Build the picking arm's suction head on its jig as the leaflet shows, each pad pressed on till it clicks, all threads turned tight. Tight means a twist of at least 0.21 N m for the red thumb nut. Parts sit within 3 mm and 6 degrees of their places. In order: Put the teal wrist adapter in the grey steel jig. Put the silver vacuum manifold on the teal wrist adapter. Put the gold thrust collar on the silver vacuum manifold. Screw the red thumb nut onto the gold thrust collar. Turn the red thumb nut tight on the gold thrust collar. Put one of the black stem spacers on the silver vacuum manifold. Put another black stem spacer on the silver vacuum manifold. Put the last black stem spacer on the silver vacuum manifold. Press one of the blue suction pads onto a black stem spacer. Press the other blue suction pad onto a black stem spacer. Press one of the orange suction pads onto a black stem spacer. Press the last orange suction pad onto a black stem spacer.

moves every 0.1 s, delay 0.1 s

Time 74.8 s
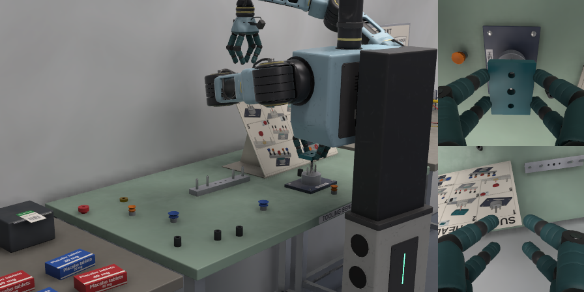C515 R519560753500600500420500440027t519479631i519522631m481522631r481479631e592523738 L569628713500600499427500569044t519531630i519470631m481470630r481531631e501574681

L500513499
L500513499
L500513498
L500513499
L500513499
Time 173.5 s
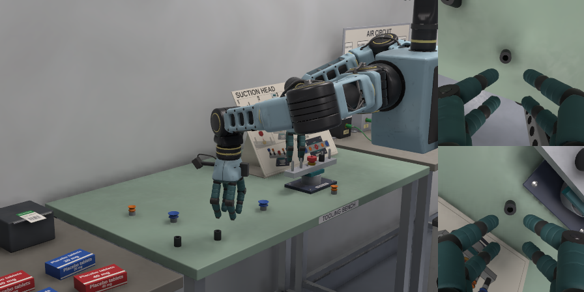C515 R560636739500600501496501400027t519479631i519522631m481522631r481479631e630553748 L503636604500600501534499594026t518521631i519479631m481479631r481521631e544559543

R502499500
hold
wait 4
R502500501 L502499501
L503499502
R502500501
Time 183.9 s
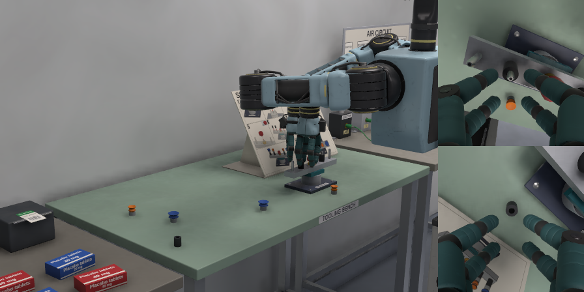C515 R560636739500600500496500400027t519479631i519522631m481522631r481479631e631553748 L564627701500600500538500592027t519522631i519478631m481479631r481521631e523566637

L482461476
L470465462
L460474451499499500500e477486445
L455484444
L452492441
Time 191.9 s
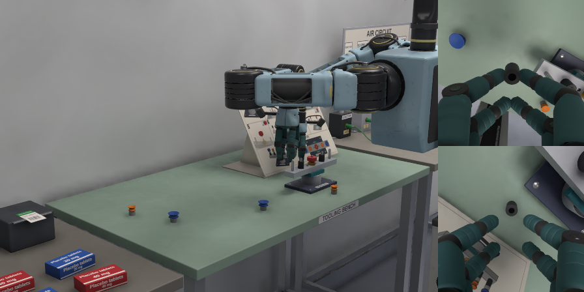C515 R560636739500600500496500400027t519479631i519522631m481522631r481479631e631553748 L550618686500600499529501596012t519515631i519487632m481493629r481507629e515561621

L521494524
L511496512
hold
L501499500
hold
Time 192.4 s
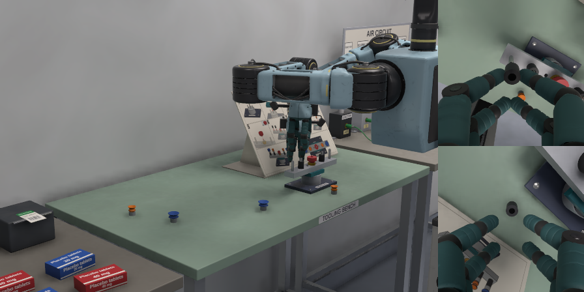C515 R560636739500600500496500400027t519479631i519522631m481522631r481479631e631553748 L557616694499600499529501596012t519515631i519487632m481493629r481507629e518561629

hold
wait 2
L500500498
hold
hold
L500500499
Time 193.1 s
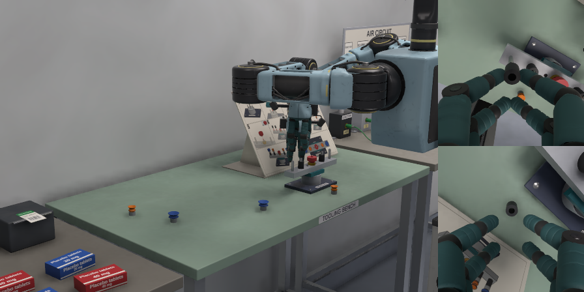C515 R560636739500600500496500400027t519479631i519522631m481522631r481479631e631553748 L557616694500600500529500596012t519515631i519487632m481493629r481507629e518561628

hold
hold
R500508499 L501508498
R500517498 L502517498
R500524498 L502522498
R500524498 L502521498
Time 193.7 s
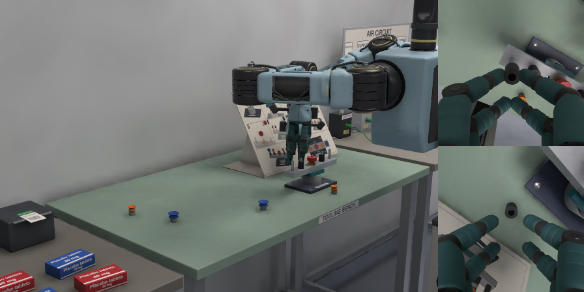C515 R560641739500600500496500400027t519479631i519522631m481522631r481479631e629555748 L557620694500600500529500596012t519515631i519487632m481493629r481507629e518563628

R500521499 L502518499
R500516499 L501516498
R501510499 L501514499
L501514499
L501514499
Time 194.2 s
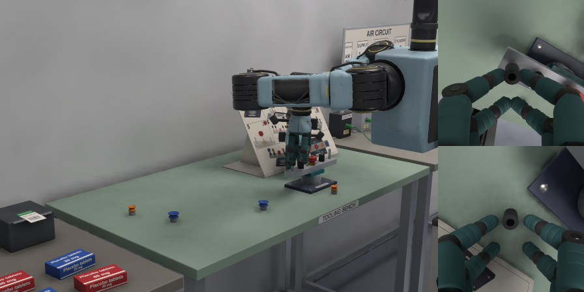C515 R560648739500600500496500400027t519479631i519522631m481522631r481479631e628559747 L557627694500600500529500596012t519515631i519487632m481493629r481507629e518566628

L501513499
L501508499
hold
L501501499
hold
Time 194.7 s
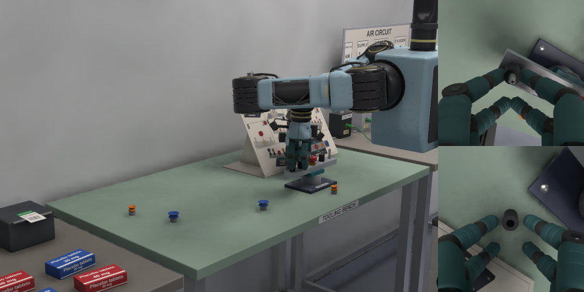C515 R560648739500600500496500400027t519479631i519522631m481522631r481479631e628559747 L557631694500600500529500596012t519515631i519487632m481493629r481507629e519568628

hold
hold
hold
R500499499
R500499498
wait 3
Rt500505500i500494500m500495500r500505500 Lt500495498i500508497m500502499r500498499
Ri500490500 Lt500498500i500503499m500501500r500499500
Rt500505500i500494500m500494500r500505500 Lt500501500i500499500m500499500r500501500
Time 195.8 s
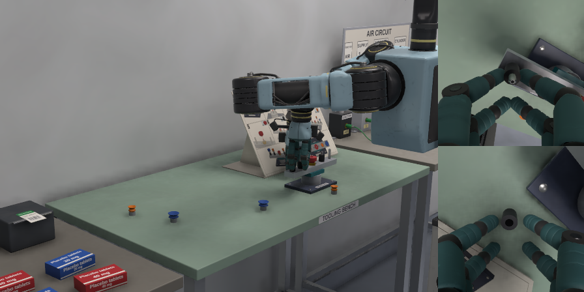C515 R559648739500600500496500400022t519481631i519519631m481520631r481480631e628559747 L557631694500600500529500596012t519515631i519487632m481493629r481507629e519568628

Rt500505500i500494500m500494500r500505500 Lt500503500i500497500m500497500r500503500
Rt500505500m500495500r500505500 Lt500505500i500495500m500495500r500505500
Rt500501499i500497499m500498499r500502499 Lt500515499i500484499m500483501r500517501
Rt500504498i500492497m500495498r500505498 Lt500510499i500487499m500483501r500517501
Rt500505498i500489496m500494497r500506497 Li500491499m500486501r500514501
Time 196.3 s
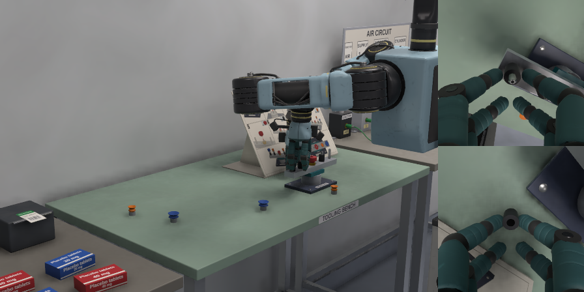C515 R559647739500600500496500400014t519485631i519515632m481513631r481487631e628559747 L557631694500600500529500596031t519525631i519478632m481484630r481516630e519568628

Rt500506498m500493498r500506498 Lr500508501
Rt500506498 Lt500499500
Rm500498499 Lm500498500
hold
L500498499
R501494500 L500494499
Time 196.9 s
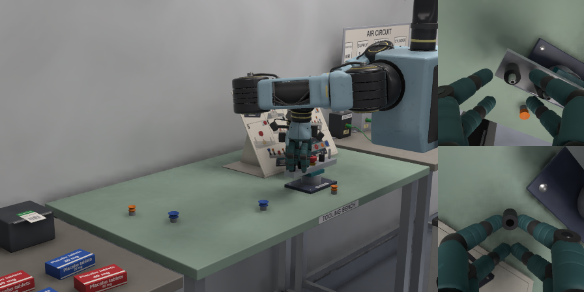C515 R559648739500600500496500400012t519485631i519513631m481507628r481492629e628559747 L557631694500600500529500596039t519527631i519472631m481473631r481527631e519568628

R501487499499499500500 L500487499
R502477499499497500500 L498479495e497488496
R504469497500493500500 L494473489e494485489
R509461495500483500500 L484474475500499500500e489486473
R515457492500471500500 L475480461500498500500e485490455
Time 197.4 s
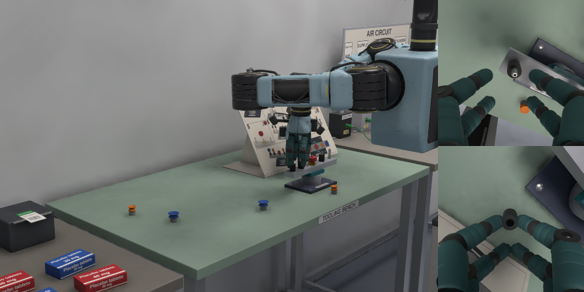C515 R560640739500600500501500400012t519485631i519513631m481507628r481492629e631554749 L556624692499600500529500596039t519527631i519472631m481473631r481527631e517563624

R521460489500459500500 L467491448500498499500e485494440
R524465487500452500500 L462501442500498499500
R526472486500448499500 L461512440499498499500
R527477486500447499500e521488505 L463520443499498500500
R527481486500447499500 L469529451499498500500
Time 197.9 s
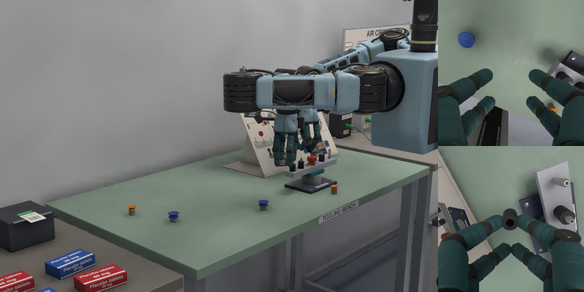C515 R569625734499600500559501419012t519485631i519513631m481507628r481492629e642547752 L542623670501600501526498597039t519527631i519472631m481473631r481527631e513563596

R527484486500447499500 L477534463
R527487486500447499500 L486534476
R527488487500447499500 L493528487499499501500
R526489488500449499500 L497517495
R524490489499452499500 L500508499
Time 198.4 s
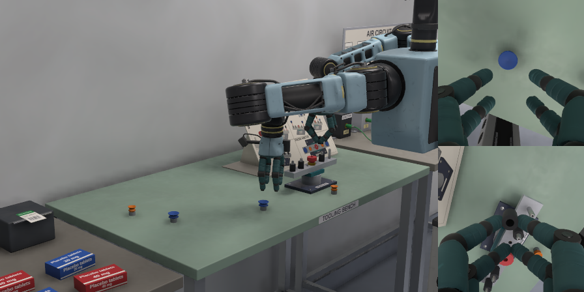C515 R580618729499600501599501484012t519485631i519513631m481507628r481492629e651545754 L534636657501600501524499597039t519527631i519472631m481473631r481527631e515566584

R521492490499460499500
R516494492499469499500e511498501
R510496495500481500500
hold
hold
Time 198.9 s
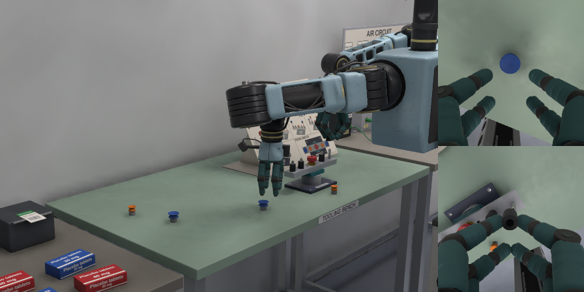C515 R587616725499600500595501532012t519485631i519513631m481507628r481492629e656545754 L534637658500600500524500597039t519527631i519472631m481473631r481527631e515566585

R501500499
hold
hold
R502508500 L501507499
R503516501 L501514498
R504522501 L501521498
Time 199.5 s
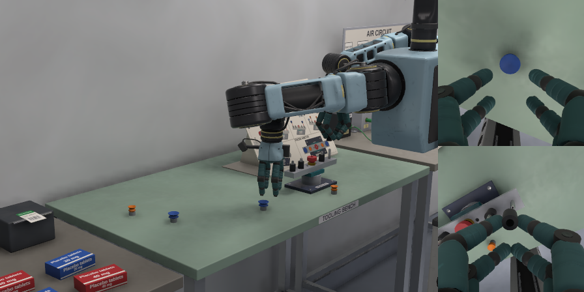C515 R587617725500600500594500533012t519485631i519513631m481507628r481492629e656546755 L533638658500600500524500597039t519527631i519472631m481473631r481527631e515567585

R503521500 L501521498500501500500
R502518499 L501519499
R501516499500500500500 L501515499
R501515499
R501514500 L501504499
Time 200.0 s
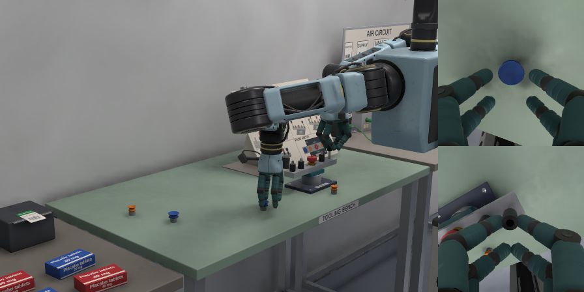C515 R588625725500600500594500533012t519485631i519513631m481507628r481492629e655549755 L534646657500600500525500597039t519527631i519472631m481473631r481527631e515570586

R502513500
R502513499
R501509499
hold
hold
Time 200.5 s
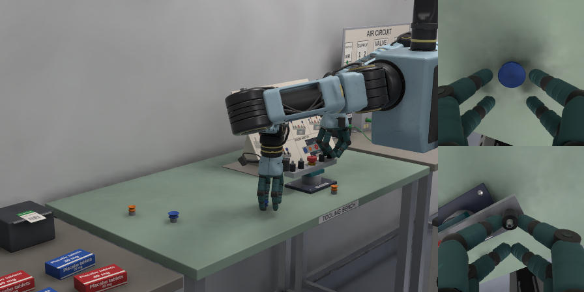C515 R588631726500600500594500533012t519485631i519513631m481507628r481492629e654551755 L534647657500600500525500597039t519527631i519472631m481473631r481527631e515570586

hold
Rt500504499i500493497 Lt500495500i500506500m500505500r500494499
Rt500501500i500498499 Lt500489500i500512500m500511500r500488499
Rt500499500i500501500m500501500r500499500 Lt500489500m500511500r500488500
Rt500497500i500503500m500504500r500496500 Li500508500r500493500
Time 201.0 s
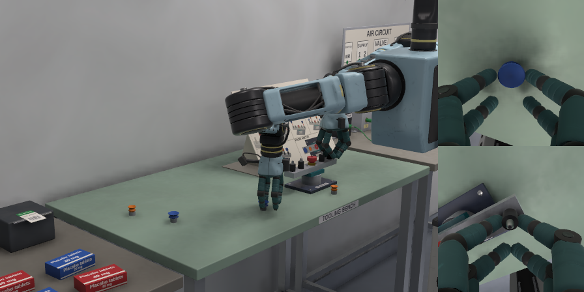C515 R588631725500600500594500533014t519484631i519514631m481507628r481492629e654551755 L534647657500600500525500597025t519520631i519479631m481481631r481518631e515570586

Rt500495500i500505500m500506500r500494500 Lt500490496i500517493m500514494r500486494
Rt500490500i500511500m500512502r500488502 Lt500479490i500534482m500529484r500472483
Rt500494500i500508500m500512502r500489502 Lt500471483i500544469m500537473r500463472
Rt500497500m500510502r500491502 Lt500472484i500542471m500527480r500473480
Rr500494501 Lt500470484i500545469m500528480r500472480
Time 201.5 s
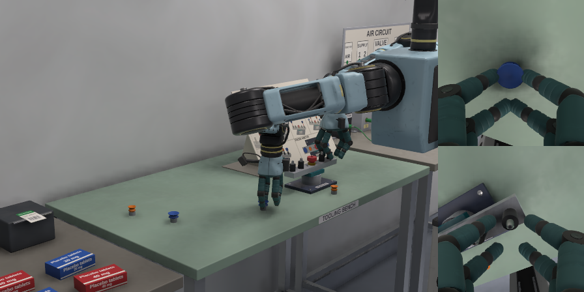C515 R588631725500600500594500533032t519476631i519524632m481520630r481480630e654551755 L534647657500600500525500597021t519517630i519480631m481495625r481505625e515570586

hold
R501499500 L501499500
R501494500 L501494500
R502487500m500501500 L501488500
R506478501 L504481504
R512472503500501500500e517487499 L509476511
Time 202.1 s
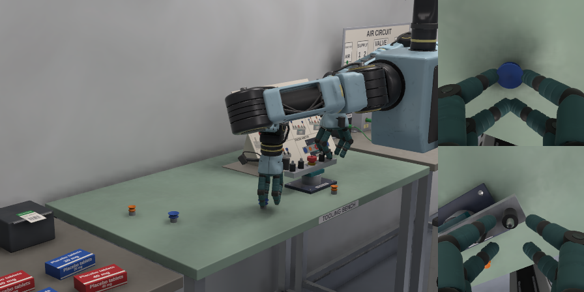C515 R588628726500600500594500533032t519476631i519524631m481523631r481477631e655550755 L534644657500600500525500597021t519517630i519480631m481495626r481504626e515569586

R526470510500502500500 L516470522
R541472516500503500500 L522467533
R555477521500504499500 L529465542e495490552
R563484524500504499500 L533464548
R563491523500504499500 L535464550500499500500
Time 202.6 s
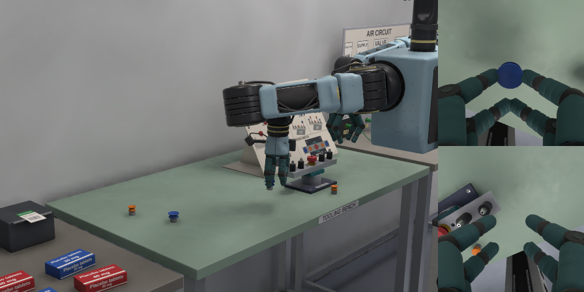C515 R602617731499600500595501530032t519476631i519524631m481523631r481477631e678549753 L541632669500600500525500597021t519517629i519480631m481495626r481504626e513566602

R557496520500504499500 L535465550
R546498515 L532468546
R534499511500502498500 L528472540
R520500506 L522479531
R509500502 L516484523
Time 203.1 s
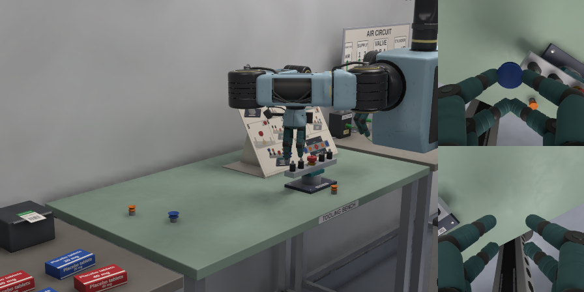C515 R622615739499600500597501525032t519476631i519524631m481523631r481477631e699558745 L554618689500600500524500597020t519517629i519480631m481495626r481504626e517562625

L509491513
hold
hold
hold
hold
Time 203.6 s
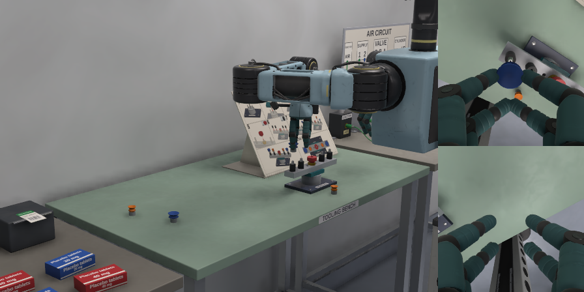C515 R624616740500600500597500525032t519476631i519524631m481523631r481477631e700558745 L558615694500600500524500597020t519517629i519480631m481495626r481504626e518561629

hold
hold
L499500498
hold
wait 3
L500506499498500501500
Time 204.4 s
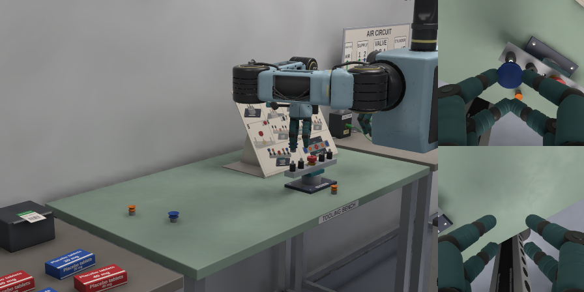C515 R624616740500600500597500525032t519476631i519524631m481523631r481477631e700558745 L557615694500600500524500597020t519517629i519480631m481495626r481504626e518561628

L501513499497500501500t500471486i500545468m500528479r500472479
L501519500496500501500
L501520500497500501500
L500518499
L500515498
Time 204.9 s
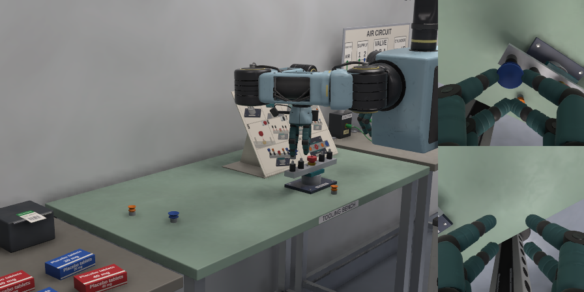C515 R624616740500600500597500525032t519476631i519524631m481523631r481477631e700558745 L557622695499600496524505597021t518518630i519481631m481495626r481504626e519563631

L500512498
L500509498
L500507499
L500509499
L500510499
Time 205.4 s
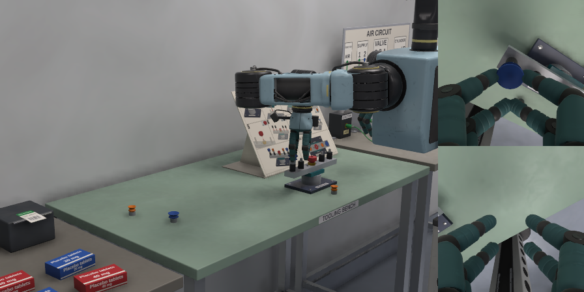C515 R624615740500600500597500525032t519476631i519524631m481523631r481477631e699558745 L558625695498600496524504597020t518517630i519481631m481495626r481504626e520565631

hold
Lt500470484i500545470
hold
hold
L500504498
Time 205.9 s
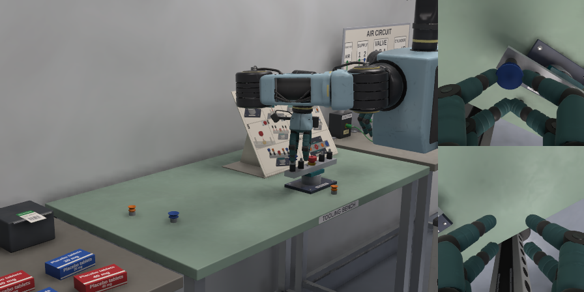C515 R624616740500600500597500525032t519476631i519524631m481523631r481477631e699558745 L558625695497600496524504597020t518517629i519480631m481495626r481504626e520565631

L500501498
L500498498
L500497498
L500497498
hold
hold
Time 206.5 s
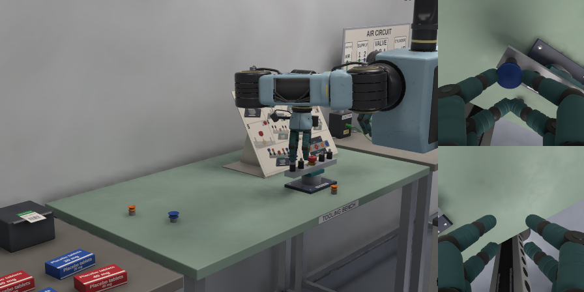C515 R624616740500600500597500525032t519476631i519524631m481523631r481477631e700558745 L557625695499600496524505597021t518517630i519480631m481495626r481504626e519565631

Lt500484494i500526489m500516491r500485491
Lt500499500i500499500m500501500r500501500
Lt500502500i500498500m500498500r500502500
Lt500504500i500496500m500496500r500504500
Lt500508500i500493500m500487502r500513502
Lt500510500i500493499m500485503r500516503
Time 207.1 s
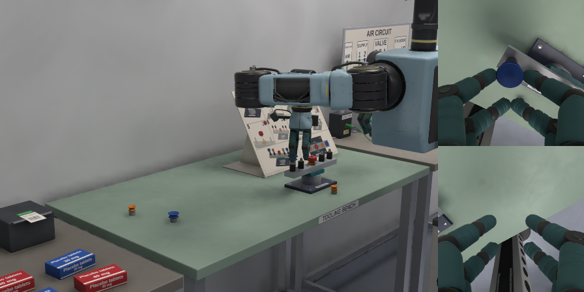C515 R624615740500600500597500525032t519476631i519524631m481523631r481477631e700558745 L558624694499600496524504597030t518522630i519475631m481490627r481510627e519564631

Lt500506501i500497500m500485504r500515504
Lt500502501m500489503r500511503
L500497499i500501500
L500491498t500499500m500496501r500504501
L496485495
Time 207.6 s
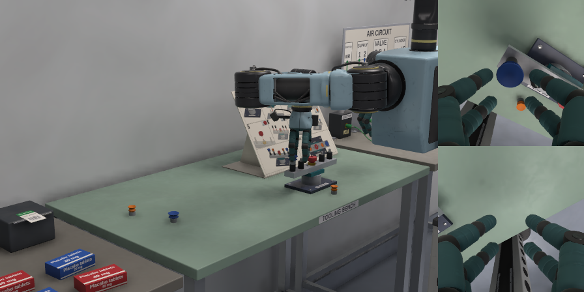C515 R624616740500600500597500525032t519476631i519524631m481523631r481477631e700558745 L557623695499600496524504597039t518528631i519472631m481474631r481526631e519564631

L488481490
L475483481m500499500r500501500
L461488472
R500499498 L450494464501500500500
L443500459
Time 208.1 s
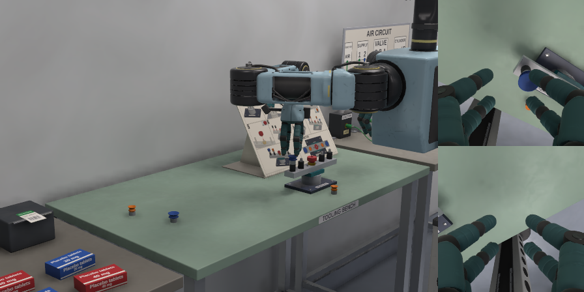C515 R624616740500600500597500525032t519476631i519524631m481523631r481477631e700558745 L546617687499600497524504597039t518528631i519472631m481473631r481527631e515561619

L440504457
L439507456500500500500e495499441
L439509456e499498443
L438510456501500500500
L439511457
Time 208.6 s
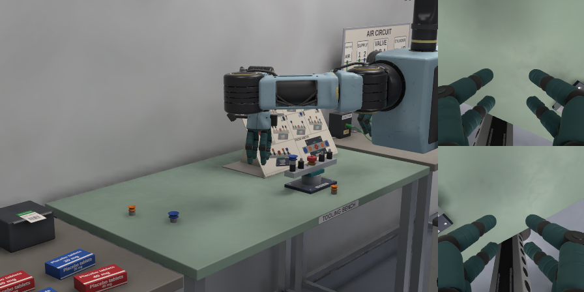C515 R624615740500600500597500525032t519476631i519524631m481523631r481477631e700558745 L521620669500600498524502597039t518528631i519472631m481473631r481527631e513561593

L439512457
L440514457
L440515457500500501500
L440516457501500501500
L441517457
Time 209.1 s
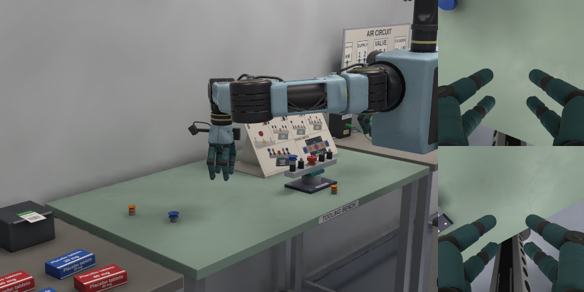C515 R624615740500600500597500525032t519476631i519524631m481523631r481477631e700558745 L495626650500600499524501597039t518527631i519472631m481473631r481527631e517563578

L444518460
L449519464e502501495
L459519471500500501500
L471519479
L483515487
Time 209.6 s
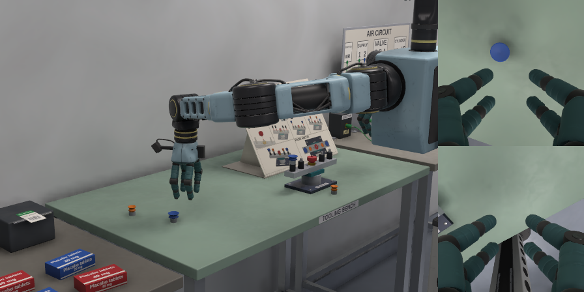C515 R623615739501600500597500525032t519476631i519524631m481523631r481477631e700558745 L475634636501600500524500597039t518527631i519472631m481473631r481527631e518564575

L492509494
hold
hold
hold
hold
hold
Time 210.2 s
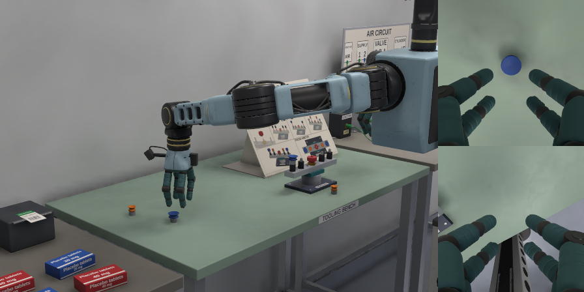C515 R624615739501600500597500525032t519476631i519524631m481523631r481477631e700558745 L473637635500600500524500597039t518527631i519472631m481473631r481527631e518565575

L502499500
L502499501
hold
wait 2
L502507499
L502515498501500500500
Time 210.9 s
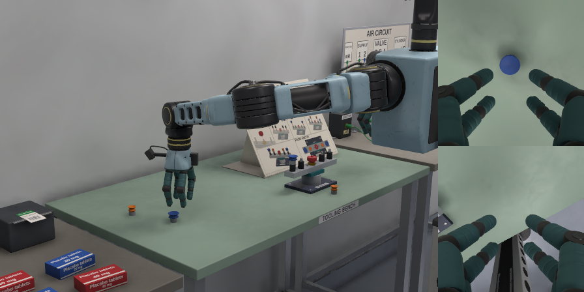C515 R624615739501600500597500525032t519476631i519524631m481523631r481477631e700558745 L473637635500600500524500597039t518527631i519472631m481473631r481527631e518565575

L502521498
L502521498
L502519498
L502515499500500500500
L501510500
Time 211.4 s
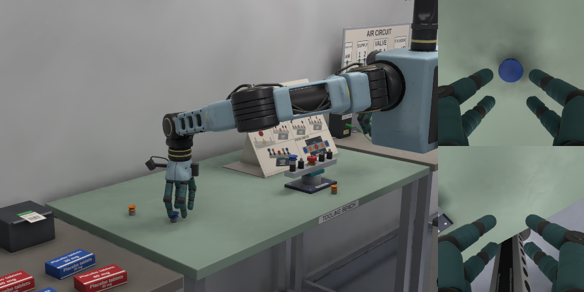C515 R624615739501600500597500525032t519476631i519524631m481523631r481477631e700558745 L473645634500600500524500597039t518527631i519472631m481473631r481527631e518567576

hold
hold
L501499499
hold
hold
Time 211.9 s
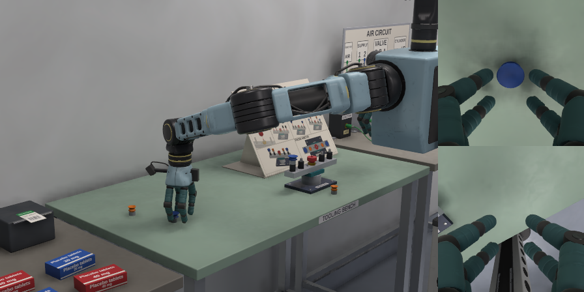C515 R624615739501600500597500525032t519476631i519524631m481523631r481477631e700558745 L473647634500600500524500597039t518527631i519472631m481473631r481527631e518567576

Lt500488500i500512500m500512500r500488500
hold
Lt500488500i500512500m500512500r500488500
Lt500495498i500509497m500508497r500492497
Lt500484492i500528486m500523488r500478488
Lt500474485i500542473m500534476r500466477
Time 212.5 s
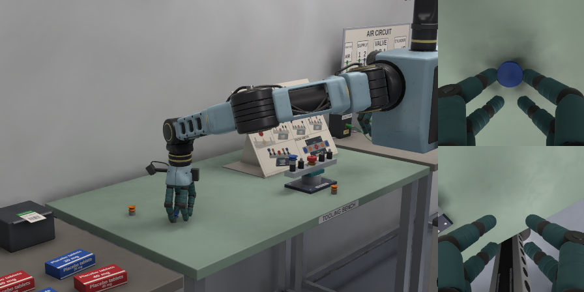C515 R624615739501600500597500525032t519476631i519524631m481523631r481477631e700558745 L473647634500600500524500597024t518519631i519479632m481486630r481514630e518567576

L501496500t500472484i500542471m500531477r500469477
L501490500m500525481r500474482
L505484503i500542470m500525481r500475481
L514480508
L526478517
